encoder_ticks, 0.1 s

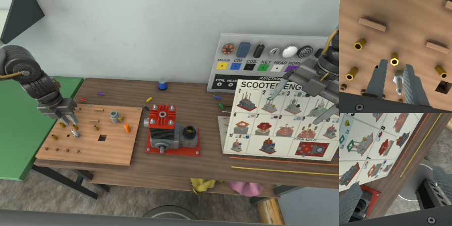R joints 140 46 -131 125 -70 25 -150, 428 -340 266, 0 0 -100, -76 -65 0, 110. L joints 103 56 -124 101 -66 3 -42, 483 439 59, 0 -1 -100, 8 -100 1, 26. Torso joints 742. Base. Camera 125 4 606, 61 3 -79, 5 -100 0
3639,2568,553,3465,1256,2338,345,110,3218,2681,638,3196,1301,2082,1575,26,742,0,0,2048

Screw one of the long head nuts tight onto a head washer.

3639,2569,553,3466,1255,2338,345,110,3211,2680,639,3191,1304,2079,1590,26,742,0,0,2048
